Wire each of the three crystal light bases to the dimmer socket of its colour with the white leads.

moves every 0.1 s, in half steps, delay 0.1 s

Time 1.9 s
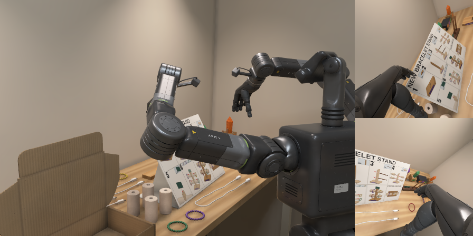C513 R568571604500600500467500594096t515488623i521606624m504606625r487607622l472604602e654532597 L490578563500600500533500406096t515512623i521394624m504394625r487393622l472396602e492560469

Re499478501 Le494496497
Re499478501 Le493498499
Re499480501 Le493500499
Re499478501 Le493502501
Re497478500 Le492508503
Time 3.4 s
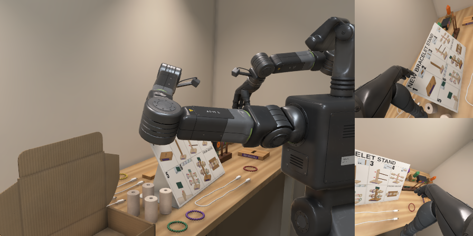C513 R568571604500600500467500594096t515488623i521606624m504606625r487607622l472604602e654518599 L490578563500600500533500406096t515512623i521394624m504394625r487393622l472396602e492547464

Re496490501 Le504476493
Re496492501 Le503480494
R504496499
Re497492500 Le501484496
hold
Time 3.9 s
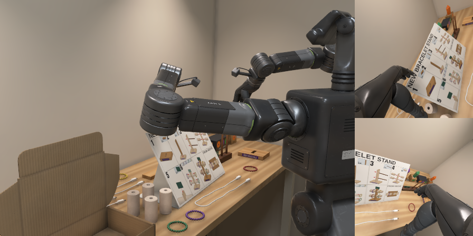C513 R568571604500600500467500594096t515488623i521606624m504606625r487607622l472604602e654516600 L490578563500600500533500406096t515512623i521394624m504394625r487393622l472396602e492543463

hold
hold
hold
hold
hold
Li501500500r500513502l500503502
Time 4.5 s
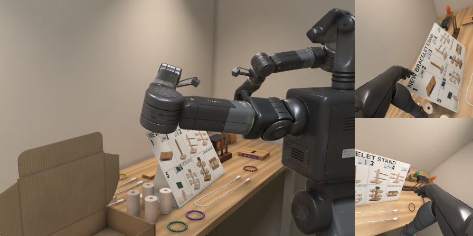C513 R568571604500600500467500594096t515488623i521606624m504606625r487607622l472604602e654516600 L490578563500600500533500406096t515512623i521394624m504394625r487393622l472396602e492542463

Li502500500m501500500r501546492l502524507
Li502500500m502500500r502561468l506556494
Lr502548450l507560465
Lr502521459l504537454
Ll501508468
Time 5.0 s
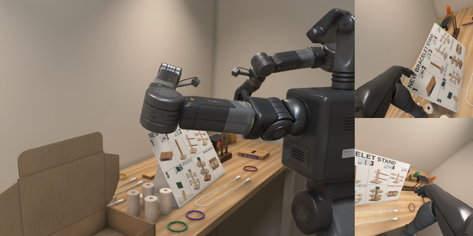C513 R568571604500600500467500594096t515488623i521606624m504606625r487607622l472604602e654515600 L490578563500600500533500406096t515512623i523394624m506394625r490460576l479462574e492542463

Ll500499486
Rt500501500i500499500m500499500r500499500l500499500 Lr500500495l501499494
R511512520t500506501i500494501m500493500r500493500l500495503 Lr500499495
R523532545503500500500t500512501i500489501m500488500r500488500l500492504
R538552575504502499500t500515501i500486501m500488500r500488500
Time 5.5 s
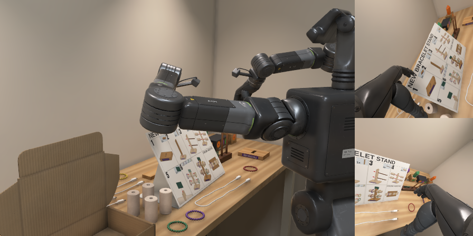C513 R570574608500600501467500594090t515494624i521599625m504599625r488599622l472600605e656517601 L490578563500600500533500406096t515512623i523394624m506394625r490460567l479461559e492542463

R550562595506502497500t500513500i500488500m500488500r500488500l501493503
R556566606508504497500t500502500i500499500m500499500r500494500l501494503
R554564607510504496500t500507500i500497500m500497500r500494500l500492503
R553560606510504496500t500503500i500497500m500497500r500498500
R554558607510504496500i500496500m500495500r500497500
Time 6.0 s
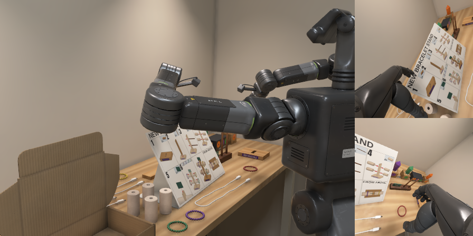C513 R582590634504600507469495595066t515508624i521588626m504590625r488587622l473587610e667528607 L490578564500600500533500406096t515512623i523394624m506394625r490460566l479461559e492542463

R557554607510502496500t500501500i500501500m500499500r500499500
R558550609508502497500t500507500i500498500m500499500
R551542599508502497500t499500500i500501500l500503499
R543532582507502499500t500498500i500499500m500498500
R527518549i500499500m500498500
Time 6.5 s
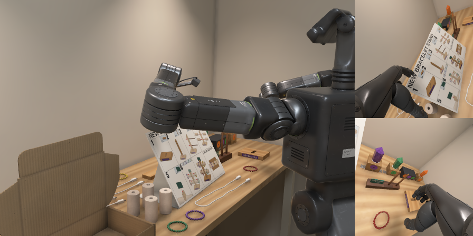C513 R595603660507599513471489595062t515510624i521587626m504587625r488586622l473585610e673537610 L490578564500600500533500406096t515512623i523394624m506394625r490460566l479461559e492542463

R513504521
hold
R501496499l499503499
R503498497
B500499501
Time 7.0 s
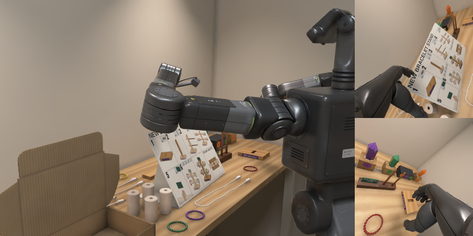C513 R596604662507599514471488595062t515508624i521585626m504586625r488586622l473585610e674538610 L490578563500600500533500406096t515512623i523394624m506394625r490460566l479461559e492542463

B502494509
B506485521
B510474535
B513464547
B516456559
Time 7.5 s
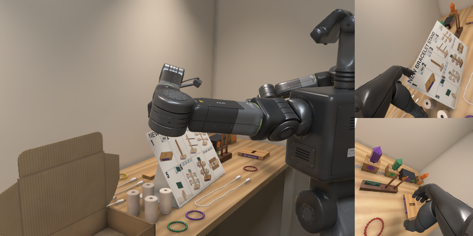C513 R590603665506599515463488592062t515508624i521585626m504586625r488586622l473585610e673538621 L492578557501600500542500409096t515512623i523394624m506394625r490460566l479461559e504543458

B519451567
B522446574
B524443578
B524443579
B524443579
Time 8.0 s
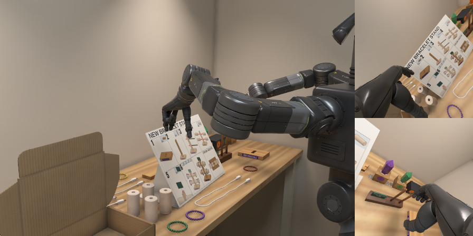C513 R574603673502599516442488581062t515508624i521585626m504586625r488586622l473585610e666538645 L505578545500600500562500421096t515512623i523394624m506394625r490460566l479461559e534542451

B522445576
B521449571
B518455562
B515462551
B511470540
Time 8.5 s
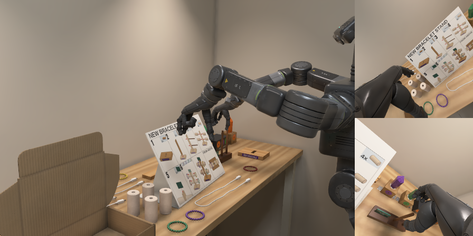C513 R553604676498599515423489563062t515508624i521585626m504586625r488586622l473585610e646538676 L520578535500600500580500440096t515512623i523394624m506394625r490460566l479461559e578542452

B507480527
B503490514
hold
hold
hold
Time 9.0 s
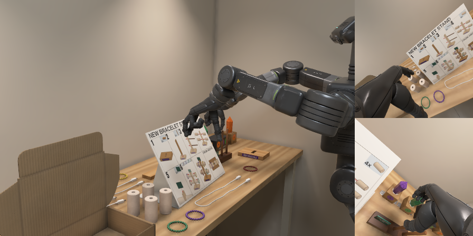C513 R549604675497599515420488559062t515508624i521585626m504586625r488586622l473585610e642538681 L523578533500600500583500445096t515512623i523394624m506394625r490460566l479461559e586542454

hold
R503500506
hold
hold
hold
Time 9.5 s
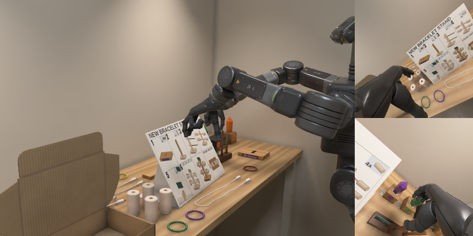C513 R549604676497599515420489559062t515508624i521585626m504586625r488586622l473585610e643538681 L523578533500600500583500445096t515512623i523394624m506394625r490460566l479461559e585542454

hold
hold
R501524490494500500500
R500550477487500499500
R500574466483500497500
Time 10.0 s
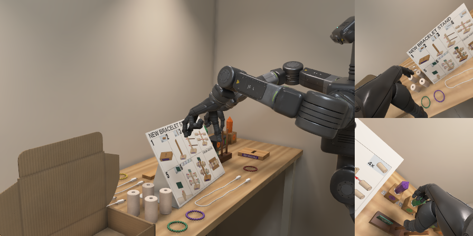C513 R548609673498599512420491559062t515508624i521585626m504586625r488586622l473585610e641541681 L523578533500600500583500445096t515512623i523394624m506394625r490460566l479461559e585542454

R498582465482500496500
R500590469483500497500
R500588475487500499500
R501576487
R501564496
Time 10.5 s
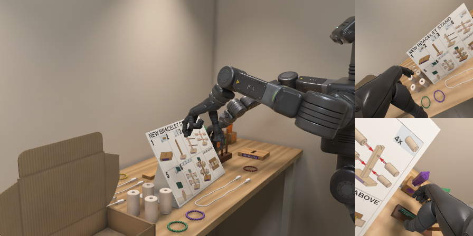C513 R548630666500600500420500559062t515508624i521585626m504586625r488586622l473585610e637553679 L523578533500600500583500445096t515512623i523394624m506394625r490460566l479461559e585542454

R503556500
R503556500
R504554501
R503550500
R503530500
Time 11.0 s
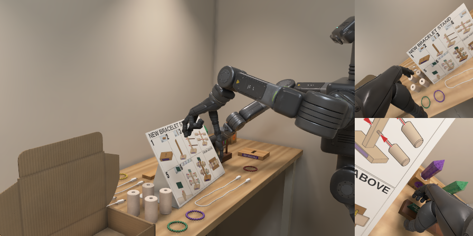C513 R548644666500600500420500559062t515508624i521585626m504586625r488586622l473585610e635562677 L523578533500600500583500445096t515512623i523394624m506394625r490460566l479461559e585542454

R503512500
hold
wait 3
R503494503
hold
hold
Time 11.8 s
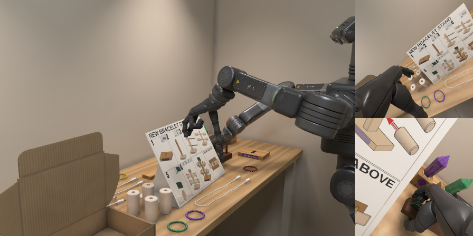C513 R548646666500600500420500559062t515508624i521585626m504586625r488586622l473585610e635563677 L523578533500600500583500445096t515512623i523394624m506394625r490460566l479461559e585542454

R503498500
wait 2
Rt500505500i500495500m500494500r500495500l499500499
Rt500511500i500490500m500489500r500489500l499495499
Rt500512500i500489500m500488500r500488500l499495499
Rt500509500i500495500m500495500r500495500l500496498
Rt500503500i500495500m500496500r500496500l500494499
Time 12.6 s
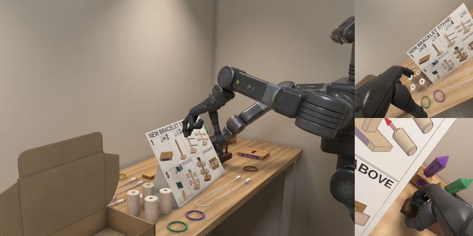C513 R548646666500600500420500559041t515519625i521575626m504574625r488575622l472579610e635563677 L523578533500600500583500445096t515512623i523394624m506394625r490460566l479461559e585542454

Rt500499500i500498500m500499500r500497500l500497500
Rt500504499i500496499m500497499r500493500l500493500
Rt501512498i500493499m500497499
Rt501517496i500491498m500495498r500497499
Rm500496499r500496499
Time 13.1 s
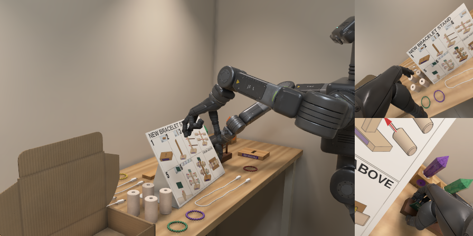C513 R548646666500600500420500559036t515520624i521571625m504572625r487571622l472571609e635563677 L523578533500600500583500445096t515512623i523394624m506394625r490460566l479461559e585542454

Rt501517496i500491498m500494499l500497500
Rr500497499
hold
Rt500516497m500495499
Rt500514497i499492498m500496499
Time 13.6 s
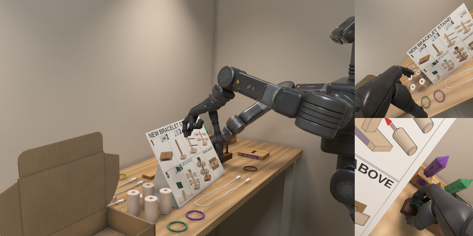C513 R548646666500600500419500559035t516521624i521571625m504571625r487571622l472568609e635563677 L523578533500600500583500445096t515512623i523394624m506394625r490460566l479461559e585542454

Rt500512498i499493499r500498500
R508498497t500511498i500494499m500497499
R513498493t500510498
R511498494t500509498i500495499
Rt499508498
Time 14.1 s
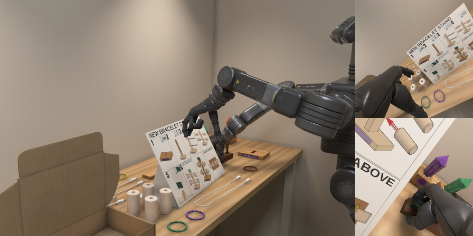C513 R549646665500600500419500559036t515521624i521571625m504572625r487571622l472568609e636562677 L523578533500600500583500445096t515512623i523394624m506394625r490460566l479461559e585542454

Rt499508499
Rt500511498i500494499
Rt500516497i500493498m500496499r501497499
R508498497i500492499
R518498490
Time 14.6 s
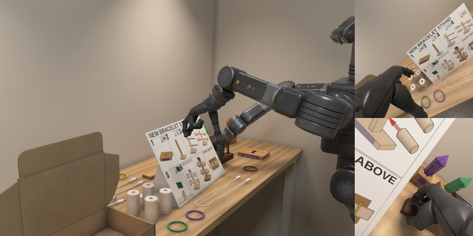C513 R549646665500600500420500559035t515520624i521571625m504571625r488571622l472568609e636562677 L523578533500600500583500445096t515512623i523394624m506394625r490460566l479461559e585542454

R527498484t500515497
R530498481t500513498i500494499r500498499
R524498484t500510499i500495499m500497500
Rt500507499i500496499m500498500r500499500
Rt500506499i500497499
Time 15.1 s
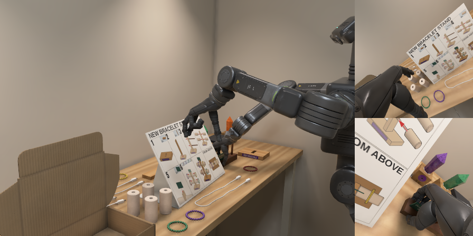C513 R555646661500600500420500559036t515520624i521571626m504571625r488571621l472568609e638562679 L523578533500600500583500445096t515512623i523394624m506394625r490460566l479461559e585542454

Rt500505499i500498499
Rt500504500m500499500
Rt500503500i500499500r500499500 L504498507t500497501i500506501m500503500
Rt500501500r500499500 L516500532500502500500t500492501i500511501m500508500
R503498500t500500499i500501500m500501500r500501500l500501500 L529504565t500488501i501514501m500512500
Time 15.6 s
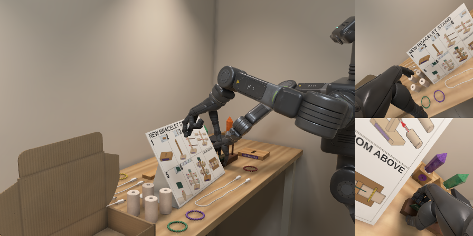C513 R555646661500600500420500559037t515519625i521571625m504572626r488572622l472568609e638562679 L523578533500600500583500445096t515511623i523399625m506396625r490460566l479461559e583545455

Rt500499500i500501500r500502500l500502500 L540516593500502500500t500488500i501512500m500512500e407652574
Rt500498500i500502500m500502500r500503500l500503500 L543524607500502500500t500489500i500511500m500512500e407632599
Rt500498500i500503500m500503500r500503500l500503500 L547532617500504500500t500488500i500511500m500512500e421592605
R503494503t500495500i500506500m500507500r500506500l500507500 L549540616500506500500t500486500i500512500m500512500e437570606
R504478501t500491500i500511500m500511500r500511500l500517500 L549552613500506500500t500488500i500512500m500512500e452562599
